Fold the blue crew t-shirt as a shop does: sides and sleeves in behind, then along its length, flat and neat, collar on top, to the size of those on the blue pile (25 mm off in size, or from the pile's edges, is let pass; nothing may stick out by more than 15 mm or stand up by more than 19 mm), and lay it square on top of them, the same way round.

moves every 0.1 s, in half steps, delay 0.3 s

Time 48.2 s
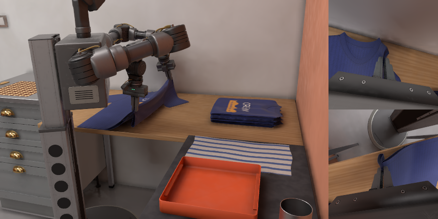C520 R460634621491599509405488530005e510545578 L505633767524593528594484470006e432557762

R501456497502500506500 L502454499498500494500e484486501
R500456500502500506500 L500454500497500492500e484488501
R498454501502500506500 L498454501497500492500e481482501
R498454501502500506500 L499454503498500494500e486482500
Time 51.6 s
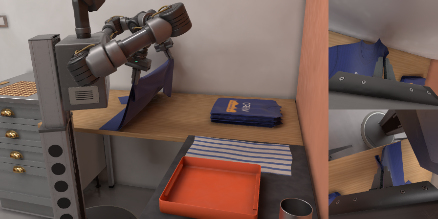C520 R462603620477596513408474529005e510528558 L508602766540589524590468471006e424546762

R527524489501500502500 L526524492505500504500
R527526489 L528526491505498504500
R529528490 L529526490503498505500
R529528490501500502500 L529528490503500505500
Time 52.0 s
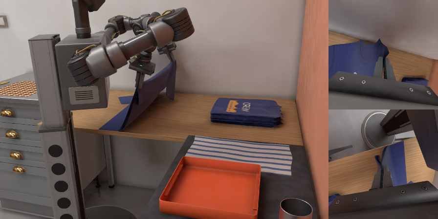C520 R466607619476596513408473529005e512531555 L512606765538589526591470471006e428545761

R528530491 L528528491504500502500
R528532491e509520482 L528530491504500502500
R528530491501500502500 L528530491505500504500
R527530489 L528530491503500505500
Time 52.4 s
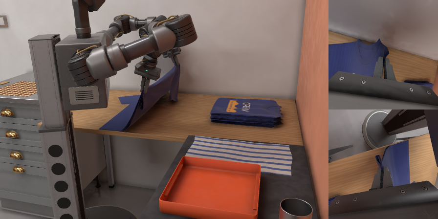C520 R472612617475596514409471529005e515536551 L518611763534590528592474471006e437544759

R527532489 L527530489503498505500
R528532491498500501500 L526530492504498502500
R526530492499500503500 L524530493504500502500e538500481
R525532490 L524532493505500504500
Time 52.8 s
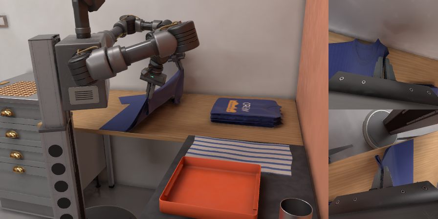C520 R478619616473595514409470529005e516542548 L524618762532590531593477470006e445544755

R525532490 L528530491
R527532489501500502500 L527530489503500505500
R528530491 L526530492503500505500
R526530492 L526532492505500504500e538528481
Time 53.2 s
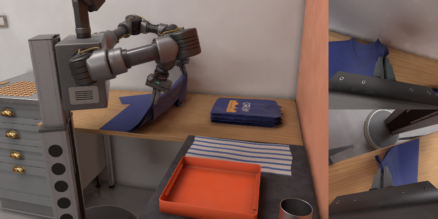C520 R483626614472595514409469529005e518547545 L529625760529590534594481470006e453545751

R528532491 L528530491504500502500e536532483
R528530491501500502500 L526530492504500502500e540524478
R528530491 L529528490504500502500
R529530490501500502500 L529528490505500504500
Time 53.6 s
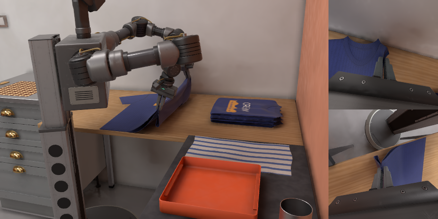C520 R489632612471595515410468529005e519552542 L535631758526590536594484470006e462548747

R529530490 L529528490503500505500
R529528490 L529528490503500505500
R529526490501500502500 L529528490505500504500
R531528489 L529526490
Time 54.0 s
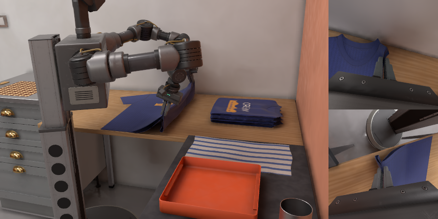C520 R495639610470594515410466528005e519557540 L541638756524589538595488470006e470552742

R531528489 L529526490504500502500
R529528490498500501500 L530526491505500504500e536536464
R529528490499500503500 L530528491505500504500
R529528490e502508499 L530528491503500505500
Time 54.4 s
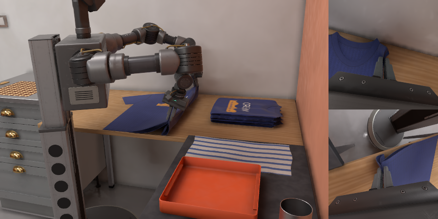C520 R501645608469594516411465528005e520561538 L547644754521589541595491470006e478557735

R531528489 L531528489505500504500
R529526490 L531524489504500502500
R528524491501500502500 L528522491504500502500
R526518492 L526520492
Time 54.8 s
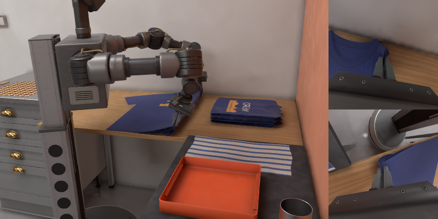C520 R508651606467593516411464528005e520564538 L554650752518588543595495470006e485564726

R526516492 L526518492504500502500
R523514492 L523514494
R520512491 L520512494501500502500
R517510493 L513514498501498502500
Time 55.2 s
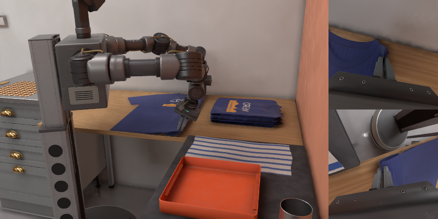C520 R514656604466593516411463528005e520566538 L560655750516588545595498469006e492570716

R515506497500500500500 L515508494501500502500e522558418
R512506497 L517502493502502499500e515544437
R509504496 L514498493e508516473
R505502497 L506500501e503498501
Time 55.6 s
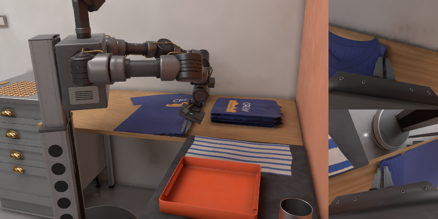C520 R518658603466593516411463528005e520567539 L564658749515588546595500470006e497578704

L499500503501498502500e501494502
L499500503e500496500
L500500500500500500500
hold
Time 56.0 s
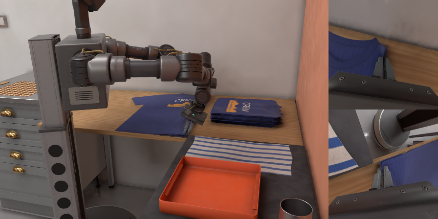C520 R520659602466593517412463528005e520568539 L566658748515587546595500469006e499583696

hold
hold
hold
hold
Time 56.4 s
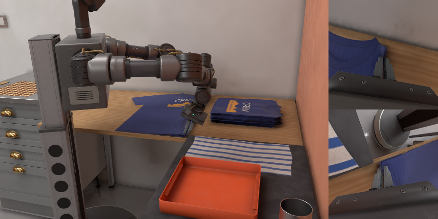C520 R520659602466593516412463528005e520568539 L566658748515587546595500470006e499582697

hold
R500500500500500500510 L500500500500500500510
R500498500500500500521 L500498500500500500521
R500496500 L500498500
R502494499500500500518 L500496500500500500524
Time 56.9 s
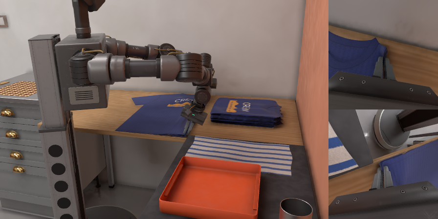C520 R520659602466593516411463528005e520568539 L566658748515587546595500470006e499582697

R502494499 L498496501
R502494499500500500511 L500496500500500500511
R502494499 L500496500
R502494499500500500507 L499496498500500500506
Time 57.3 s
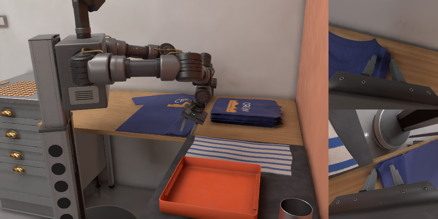C520 R520659602466593516412463528037e520567539 L566658748515587546595500470038e499582697

R502494499 L500492500
R502492499 L500492500
R503490498 L500490500
R504488499 L500488500
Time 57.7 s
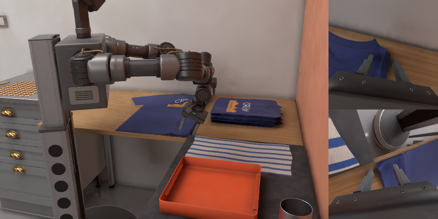C520 R521657602466593516412463528055e520566539 L566657748515587546595500470055e499580698

R504484499 L499484498e500494500
R502480499499500498500 L499480498e501492502
R502472499 L494474499498500501500e498482511
R500464500499500496500 L492466498e494468531
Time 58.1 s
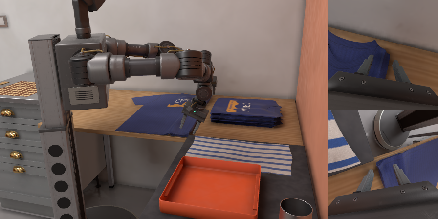C520 R522655602466593516412463528055e520565539 L566655748515587546595500470055e499579699

R497462502498500494500 L487462502498500501500e486454548
R494466502498500494500 L485464503497500502500
R494478502 L489476502
R497492499499500498500
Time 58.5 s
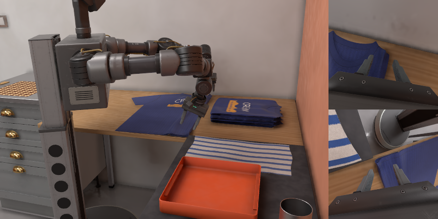C520 R522648602469594516410466528055e520560538 L565648748514588546595500470055e497572704

L499500498
hold
hold
R476486507499500496500 L478488507497500499500
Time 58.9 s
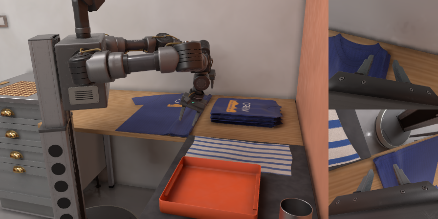C520 R521645602471594515410468529055e519558537 L563645748514588545595501470055e496569707

R452476515498500489500 L457476512
R434474520497500488500e497478507 L441470520496500501500
R429482524495500489500e500484517 L439480520496500501500
R434492520496500491500e500492522 L439490520496500501500
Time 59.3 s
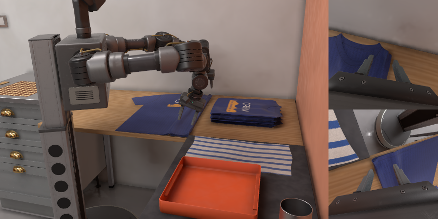C520 R518644602473595515409469529055e519557537 L561643749513589544595501470055e495567711

R442498518497500492500e499494527 L444498516496500501500
R444502516497500492500 L444500516495500503500
R440500519497500492500 L445498518e457480544
R439500520497498492500 L440500519497500502500e454480543
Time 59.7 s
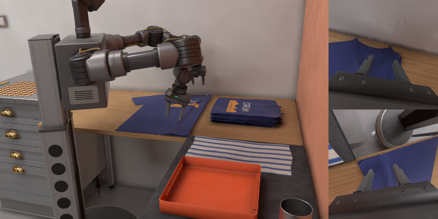C520 R503641608481598512407479530055e519554541 L547640754514590541595500470055e481560732

R439500520498500494500 L440500519496500501500e453488544
R440500519498500494500 L442502518496498501500
R440498519498500494500 L445500518496498501500
R440500519497500492500 L442500518497500502500
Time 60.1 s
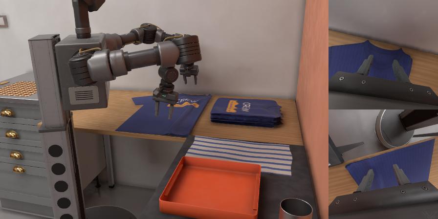C520 R492641611487599510406484530055e519553548 L537640757513591539595500469055e474557739

R440500519497500492500 L442500518497500502500e451482531
R440502519498500494500 L442502518497500502500
R442504518498500494500 L445506515495500503500
R445510515 L448510516
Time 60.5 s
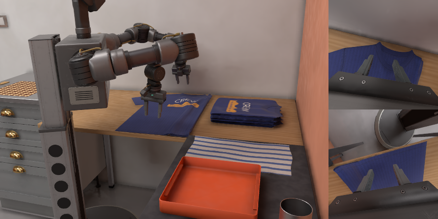C520 R480641615492599508405490530055e517552559 L525640761512592537595500470055e463556748

R450516515498498497500 L454514514496500501500
R458518514498500497500 L458518514
R466516511499500496500 L466516511
R474512508 L474512508498500501500
